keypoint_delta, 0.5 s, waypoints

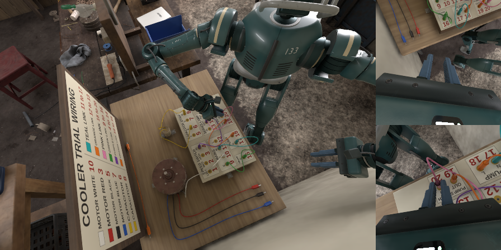R 104 751 397, 67 73 8, 12 0 -99, 12. L 395 618 131, -51 85 12, 22 0 97, 25. Base. Camera 1598, -7 91 41, 100 8 0

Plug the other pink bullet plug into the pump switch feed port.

R500508500501499489498500513 L500500500 B500500500
